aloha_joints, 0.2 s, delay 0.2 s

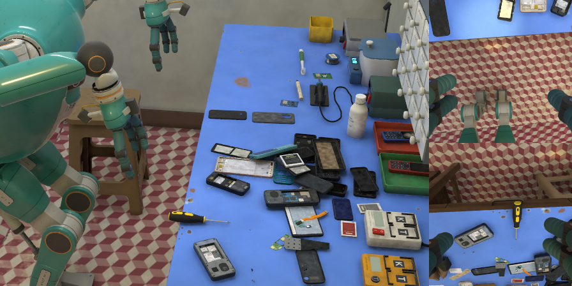R joints -46 93 93 113 -79 86 111, 408 -479 954, 30 -1 -95, 0 100 -1, 92, tips 0 -57 146, 12 52 147, -12 52 147. L joints 151 34 -77 94 -68 91 -3, 413 -92 1012, 16 -3 -99, -12 -99 1, 92, tips 0 57 146, 12 -52 147, -12 -52 147. Torso joints 334. Camera 684 -1731 1784, -7 85 -53, 100 10 2
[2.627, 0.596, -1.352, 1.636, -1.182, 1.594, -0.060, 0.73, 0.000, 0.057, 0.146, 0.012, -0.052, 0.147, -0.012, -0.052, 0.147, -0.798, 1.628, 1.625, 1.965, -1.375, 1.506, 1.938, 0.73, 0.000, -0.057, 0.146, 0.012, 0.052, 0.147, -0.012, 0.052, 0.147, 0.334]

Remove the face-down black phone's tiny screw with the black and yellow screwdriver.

[2.578, 0.488, -1.429, 1.602, -1.417, 1.457, -0.121, 0.55, 0.000, 0.046, 0.146, 0.012, -0.041, 0.147, -0.012, -0.041, 0.147, -0.769, 1.411, 1.423, 2.220, -1.601, 1.087, 1.992, 0.49, 0.000, -0.044, 0.146, 0.012, 0.032, 0.147, -0.012, 0.032, 0.147, 0.334]
